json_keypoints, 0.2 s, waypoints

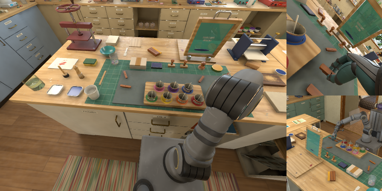R 464 -239 59, 0 0 -100, 100 0 0, 11, tips 13 27 105, 20 50 106, 6 51 105. Base. Head 6 54. Camera 12 165 572, 58 6 -81, 10 -99 0
{"arm": {"points": [464.2, -239.0, 178.6, 448.3, -239.1, 58.6, 479.5, -239.0, 58.6], "thumb": [12.6, 26.6, 104.5], "index": [20.4, 49.5, 105.8], "middle": [5.8, 51.3, 105.0]}, "base": [0.0, 0.0, 0.000], "head": [0.102, 0.950]}

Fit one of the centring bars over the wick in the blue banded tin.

{"arm": {"points": [467.7, -190.7, 216.9, 457.3, -190.6, 97.0, 477.3, -190.6, 96.9], "thumb": [13.6, 33.4, 102.5], "index": [19.4, 44.7, 104.4], "middle": [5.6, 48.2, 103.9]}, "base": [0.0, -0.1, 0.000]}
